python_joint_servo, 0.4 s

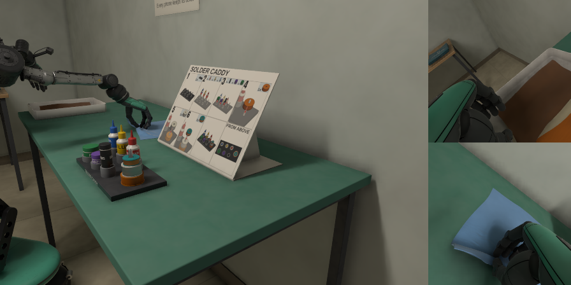R joints -22 28 29 89 23 -45 23, 319 -588 13, 5 0 -100, 74 -68 3, 6, tips 17 45 118, 21 61 122, 4 71 124, -13 70 122, -28 73 110. L joints 37 7 -68 92 -7 -101 102, 446 -38 135, 16 -8 -98, -80 -60 -8, 30, tips 15 -24 124, 21 -69 125, 4 -69 125, -13 -69 122, -27 -72 109. Torso joints 410. Base. Camera -795 -1179 334, 93 22 -30, 23 -97 0
right.servo_j([-0.380, 0.495, 0.504, 1.546, 0.395, -0.778, 0.402])
right.gripper.move(0.006)
right.move_thumb(0.017, 0.045, 0.118)
right.move_index(0.021, 0.061, 0.122)
right.move_middle(0.004, 0.071, 0.124)
right.move_ring(-0.013, 0.070, 0.122)
right.move_little(-0.028, 0.073, 0.110)
left.servo_j([0.640, 0.118, -1.191, 1.614, -0.121, -1.766, 1.772])
left.gripper.move(0.030)
left.move_thumb(0.015, -0.024, 0.124)
left.move_index(0.021, -0.069, 0.125)
left.move_middle(0.004, -0.069, 0.125)
left.move_ring(-0.013, -0.069, 0.122)
left.move_little(-0.027, -0.072, 0.109)
torso.move(0.410)
base.move(0.000, 0.000, 0.000)

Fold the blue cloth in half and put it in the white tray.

right.servo_j([-0.364, 0.504, 0.497, 1.522, 0.401, -0.777, 0.397])
right.gripper.move(0.032)
right.move_thumb(0.015, 0.024, 0.124)
right.move_index(0.021, 0.071, 0.126)
right.move_middle(0.004, 0.070, 0.126)
right.move_ring(-0.013, 0.071, 0.122)
right.move_little(-0.028, 0.072, 0.109)
left.servo_j([0.641, 0.116, -1.191, 1.612, -0.121, -1.765, 1.772])
left.move_index(0.021, -0.070, 0.126)
left.move_middle(0.004, -0.070, 0.125)
left.move_ring(-0.013, -0.070, 0.122)
left.move_little(-0.027, -0.071, 0.109)
